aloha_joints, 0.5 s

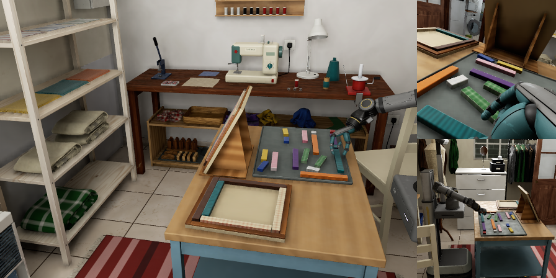R joints 119 64 75 110 -18 47 -35, 336 -225 47, 0 52 -85, 100 2 1, 17, tips 13 19 105, 12 60 105, 5 36 62. Torso joints 469. Base. Camera 539 1178 702, 21 -89 -40, -98 -21 -3
[2.069, 1.113, 1.302, 1.926, -0.311, 0.828, -0.614, 0.21, 0.013, 0.019, 0.105, 0.012, 0.060, 0.105, 0.005, 0.036, 0.062, 0.469, 0.000, 0.000, 0.000]

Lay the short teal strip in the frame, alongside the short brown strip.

[2.055, 1.153, 1.254, 1.929, -0.330, 0.788, -0.638, 0.21, 0.013, 0.019, 0.105, 0.012, 0.060, 0.105, 0.005, 0.036, 0.063, 0.469, 0.000, 0.000, 0.000]
